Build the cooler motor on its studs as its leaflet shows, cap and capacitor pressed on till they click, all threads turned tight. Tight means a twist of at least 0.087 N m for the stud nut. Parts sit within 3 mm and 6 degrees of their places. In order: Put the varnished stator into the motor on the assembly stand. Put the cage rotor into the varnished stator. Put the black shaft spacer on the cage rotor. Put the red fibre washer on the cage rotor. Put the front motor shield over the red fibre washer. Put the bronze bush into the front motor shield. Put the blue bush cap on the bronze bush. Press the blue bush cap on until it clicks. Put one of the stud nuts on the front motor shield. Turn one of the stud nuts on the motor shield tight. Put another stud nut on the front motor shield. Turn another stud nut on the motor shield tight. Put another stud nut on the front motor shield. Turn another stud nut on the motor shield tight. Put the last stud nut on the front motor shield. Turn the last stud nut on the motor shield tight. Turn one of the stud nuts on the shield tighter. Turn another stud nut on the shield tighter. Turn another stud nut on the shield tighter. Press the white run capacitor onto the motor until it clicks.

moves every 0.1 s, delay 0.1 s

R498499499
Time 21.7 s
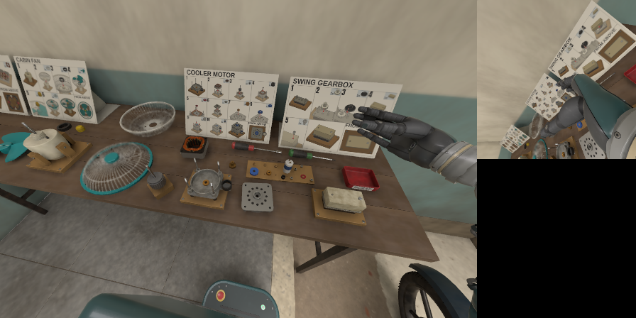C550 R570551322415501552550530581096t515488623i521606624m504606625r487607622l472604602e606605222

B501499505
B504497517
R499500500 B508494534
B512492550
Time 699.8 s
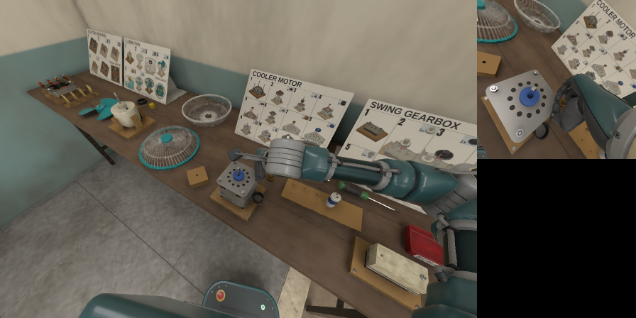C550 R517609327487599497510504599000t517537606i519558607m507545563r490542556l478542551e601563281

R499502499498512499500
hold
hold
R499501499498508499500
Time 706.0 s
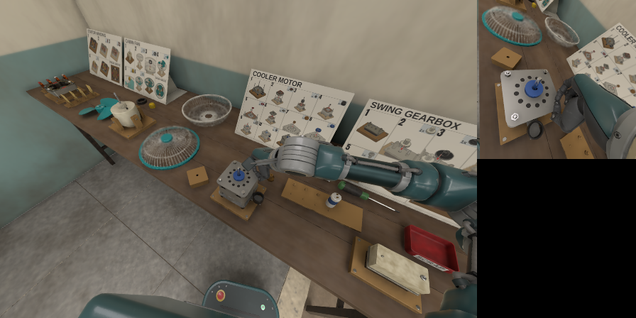C550 R517609327487599498475499597000t515537606i519557608m507545563r490543556l478542551e607559274

R500501498498514499500
R500501499496526499500e485502516
R500501499497520499500
hold
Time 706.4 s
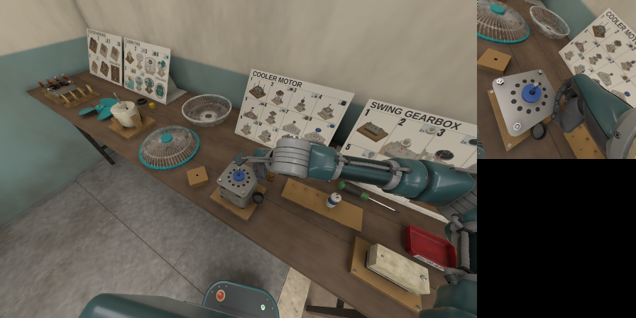C550 R517609327487599497496502600000t515536606i519557608m507545563r490543556l478542551e604560277

hold
R500499498t507519488i503483489
R500497498t503507497i501494497
R500491499500499500500t500499500i500501500
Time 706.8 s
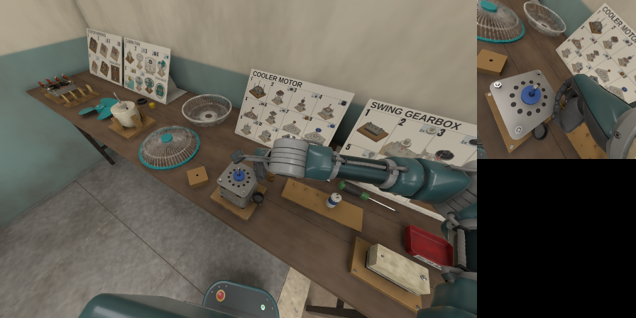C550 R517609327488599497499502600000t515537606i519557608m507545563r490543556l478542551e603560279

R500484499501494500500t500498500
R499476498503478501500t499497500i500502499
R498473498505463501500t500494500i499505500m500499504r500499504l501498502e520484478
R496476496507455501500t502495500m500498507l501497503
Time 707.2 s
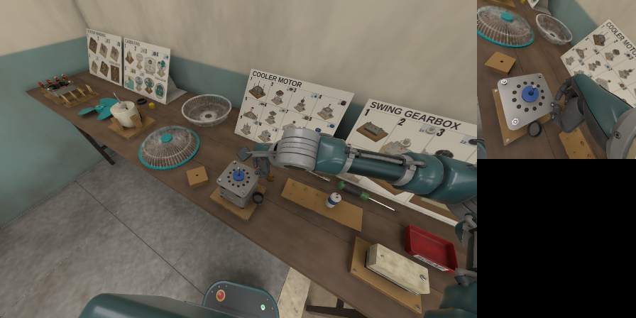C550 R517602326488599497477500597002t515535606i519559608m507545563r490543556l478542551e605557276

R494482494508454501500t502497500i499503500m500498507r500498507l500498505
R493489492508455500500m499500506
R493492492508455500500m499501505r500501503l500500502
R492495490507455500500r500500502l501500502
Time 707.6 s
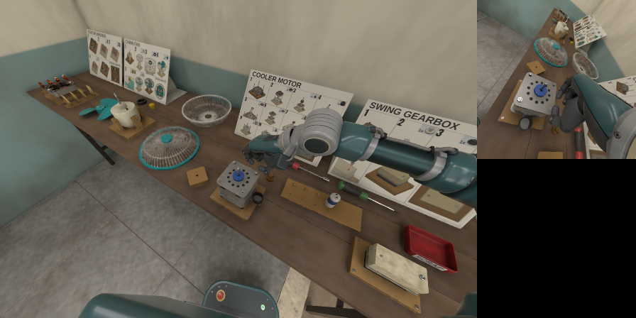C550 R515596324490600500422492562007t517531606i518563608m506543571r490541563l478539556e610553270

R491496489507455499500r500500502
R491498488507454498500t501500500l501500502
R490498488507453498500l500500502e481508522
R490499488507453497500r500499501e477505525
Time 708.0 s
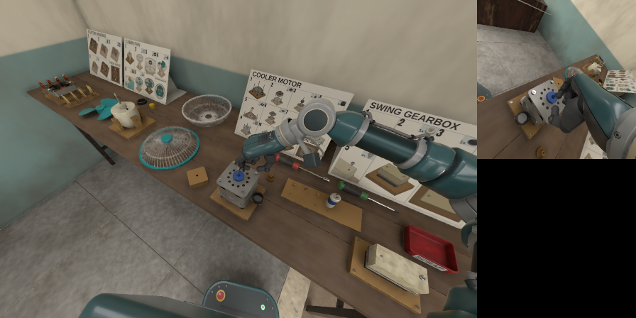C550 R512595320492600503400492500007t517531606i518563608m506543574r490541565l479539558e607557274

R491499488507454496500e473503527
R491500488506454496500e471501527
R491501488506454495500e468499527
R492502489506454494500e466495526
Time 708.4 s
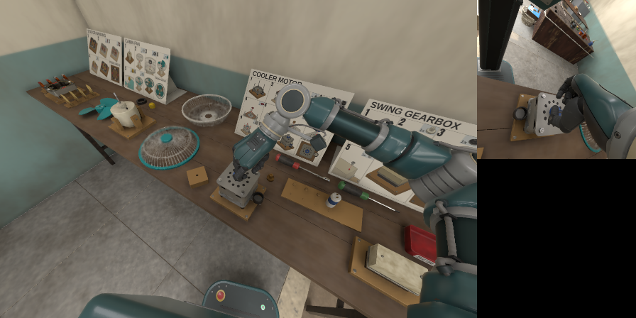C550 R509594315493599508423499437007t518531606i518563608m506543574r490540566l478539559e596558285

R492503489506454494500e465494524
R492505489505454494500e464495522
R492507490504455493500e464488520
R493512492504455493500
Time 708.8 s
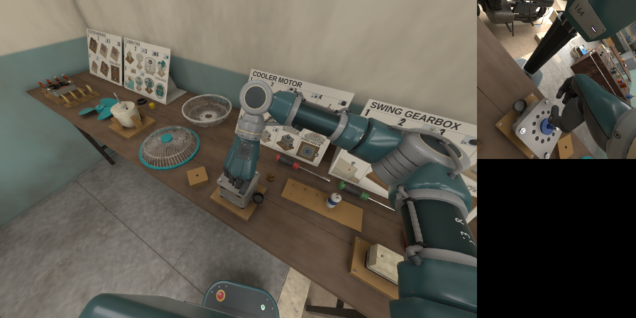C550 R506596310495599511480510402007t518531606i518563608m506543574r490540566l478539559e582556295

R495517493504455493500
R497519496502462495500
R499517498501471496500
R500513499501481497500
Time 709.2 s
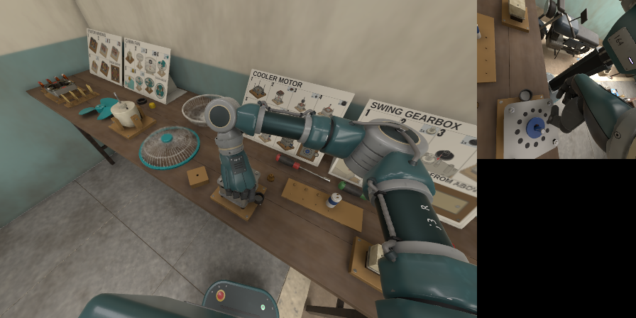C550 R505603309496599512539513409007t518531606i518563608m506543574r490540566l478539559e570555301

R499509499501488498500
hold
R499501499
R500500499500500500500
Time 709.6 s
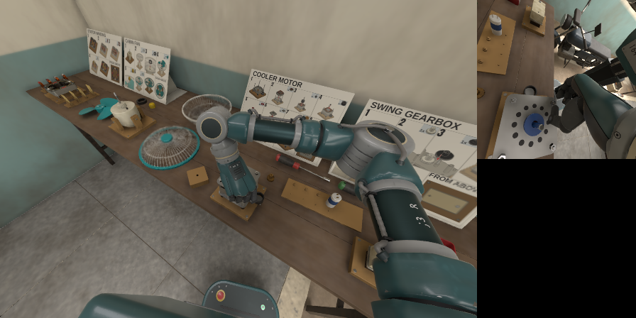C550 R505606309497599512553512416007t518531606i518563608m506543574r490540566l478539559e566557302

hold
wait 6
R499499500
hold
hold
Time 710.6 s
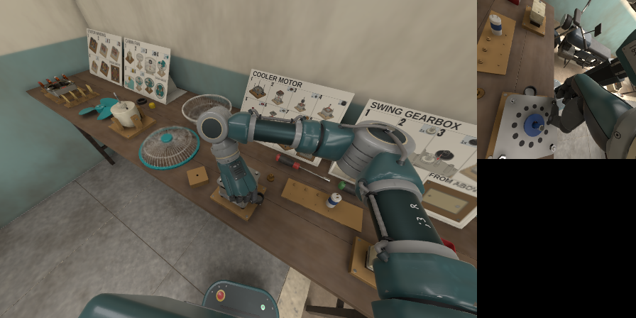C550 R505606309497599512553512416007t518531606i518563608m506543574r490540566l478539559e566557302

hold
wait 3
R499505499500507500500e504497499
R499509499500512501500e508492498
R499508499500510501500e505490499
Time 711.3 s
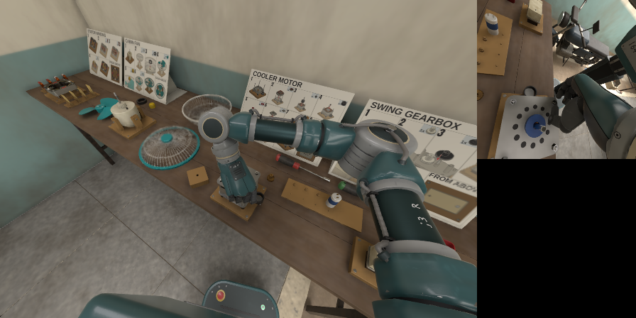C550 R505607309497599513547512413007t518531606i518563608m506543574r490540566l478539559e567556302

R499505499e501492500
hold
R499500499
hold
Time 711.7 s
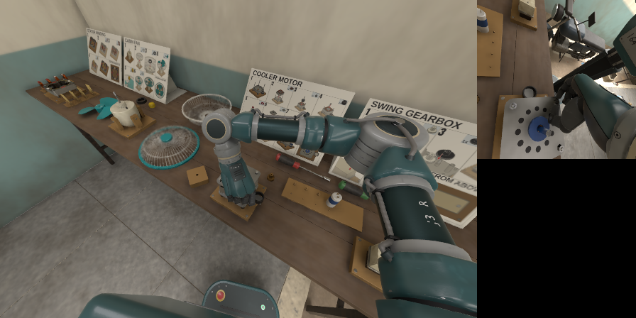C550 R505608309497599513542513410007t518531606i518563608m506543574r490540566l478539559e568552302

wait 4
Rt500505500i500495500
hold
hold
Ri501495500
Rt500497500i501495500
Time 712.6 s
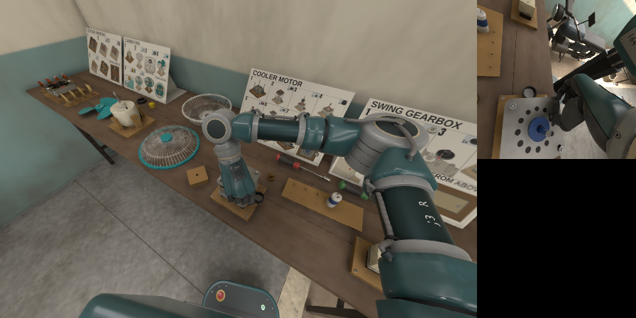C550 R505608309497599513542513410001t518535606i518559608m506543574r490540566l478539559e568552302

Rt500496500i500497500
Rt501507496i501492495m500500499r500500499l501500499
Rt502518490i503485488m500500497r500500497l501500497
Rt503524485i505479482
